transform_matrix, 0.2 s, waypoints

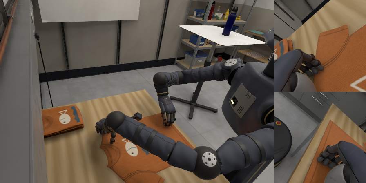R 411 -64 16, 0 0 -100, -46 89 0, 50, tips 15 14 124, 21 79 126, 4 79 125, -12 80 122, -27 82 109. L 698 85 16, 0 0 -100, -47 88 0, 49, tips 15 -15 124, 21 -79 126, 4 -79 125, -12 -80 122, -28 -82 109. Base. Camera 628 625 637, -5 -83 -55, -99 -1 11
right matrix: -0.887 -0.462 0.000 0.411 -0.462 0.887 -0.001 -0.064 0.000 -0.001 -1.000 0.016; gripper: 0.050; thumb: 0.015 0.014 0.124; index: 0.021 0.079 0.126; middle: 0.004 0.079 0.125; ring: -0.012 0.080 0.122; little: -0.027 0.082 0.109
left matrix: -0.885 -0.466 0.001 0.698 -0.466 0.885 -0.002 0.085 0.000 -0.002 -1.000 0.016; gripper: 0.049; thumb: 0.015 -0.015 0.124; index: 0.021 -0.079 0.126; middle: 0.004 -0.079 0.125; ring: -0.012 -0.080 0.122; little: -0.028 -0.082 0.109
base: 0.000 0.000 0.000

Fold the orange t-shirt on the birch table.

right matrix: -0.887 -0.462 -0.001 0.411 -0.462 0.887 -0.003 -0.064 0.003 -0.002 -1.000 0.014; gripper: 0.040; thumb: 0.015 0.019 0.124; index: 0.021 0.073 0.126; middle: 0.004 0.074 0.125; ring: -0.012 0.074 0.122; little: -0.027 0.077 0.109
left matrix: -0.885 -0.466 -0.002 0.697 -0.466 0.885 0.001 0.087 0.002 0.002 -1.000 0.014; gripper: 0.040; thumb: 0.015 -0.019 0.124; index: 0.021 -0.073 0.125; middle: 0.004 -0.074 0.125; ring: -0.012 -0.075 0.122; little: -0.028 -0.079 0.109
